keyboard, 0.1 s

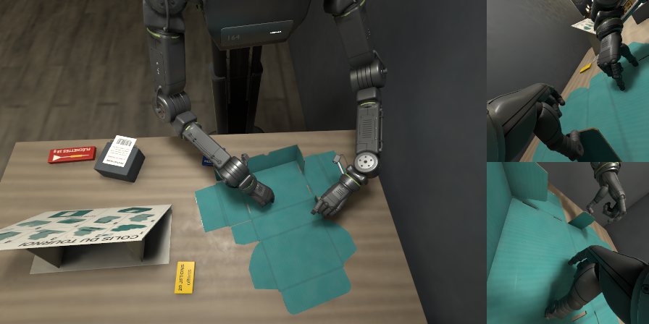R 97 816 247, 1 100 -1, 93 -1 -36, 55, tips 14 -8 103, 13 83 105, 5 36 62, -9 34 55, -18 33 50. L 268 743 190, -28 92 -26, 68 39 62, 32, tips 13 -8 91, 13 -70 91, 5 -37 63, -8 -33 56, -18 -33 50. Base. Camera 829, 4 90 43, 100 -4 0

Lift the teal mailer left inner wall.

R> x15 L> d12 r1 w17 x1
